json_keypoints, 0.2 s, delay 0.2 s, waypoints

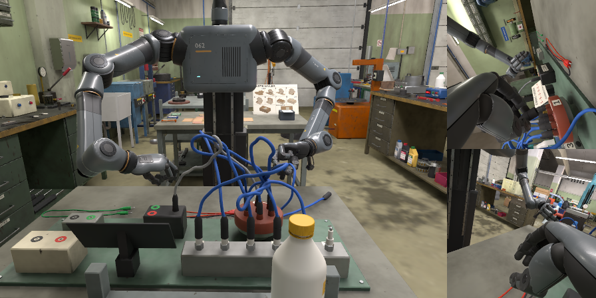R 432 -151 126, -49 16 -86, -32 88 35, 21, tips 17 28 123, 25 66 125, 6 66 124, -13 40 67. L 391 226 143, 93 -20 -31, 12 96 -24, 6, tips 16 -36 123, 25 -60 125, 6 -57 124, -14 -43 56. Base. Camera 1281 106 473, -96 -8 -28, -8 100 -1
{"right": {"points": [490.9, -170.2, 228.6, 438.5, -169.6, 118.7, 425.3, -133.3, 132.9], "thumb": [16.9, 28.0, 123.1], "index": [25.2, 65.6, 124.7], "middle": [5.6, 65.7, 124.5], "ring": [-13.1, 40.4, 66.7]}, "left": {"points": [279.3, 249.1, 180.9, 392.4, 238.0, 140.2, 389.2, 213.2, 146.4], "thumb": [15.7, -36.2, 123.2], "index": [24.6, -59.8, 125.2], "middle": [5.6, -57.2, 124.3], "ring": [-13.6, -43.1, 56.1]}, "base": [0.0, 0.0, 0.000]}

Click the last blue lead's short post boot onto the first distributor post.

{"right": {"points": [490.4, -170.7, 228.7, 438.0, -170.1, 118.8, 424.7, -133.7, 133.1], "thumb": [16.9, 28.9, 123.1], "index": [25.3, 65.7, 124.5], "middle": [5.6, 65.6, 124.2], "ring": [-13.4, 41.0, 65.6]}, "left": {"points": [308.1, 205.6, 175.8, 425.2, 200.5, 147.8, 423.4, 180.9, 151.3], "thumb": [21.6, -71.1, 105.7], "index": [22.6, -39.3, 116.7], "middle": [5.6, -41.0, 115.7], "ring": [-13.4, -42.7, 56.5]}}
